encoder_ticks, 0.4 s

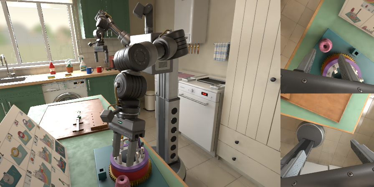R joints -37 146 60 137 -60 31 160, 371 -227 347, 0 0 -100, 50 -87 0, 110. L joints 98 64 -112 49 -65 7 -83, 543 731 163, 24 15 -96, 33 -94 -7, 55. Torso joints 844. Base. Camera 653 1111 482, -40 -87 -31, -90 43 -4
1627,3711,2736,3603,1360,2404,3864,110,3164,2771,772,2609,1305,2125,1108,55,844,0,0,2048

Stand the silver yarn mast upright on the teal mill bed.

1627,3711,2737,3602,1360,2405,3864,110,3273,2790,675,2907,1168,1996,1068,28,844,0,0,2048
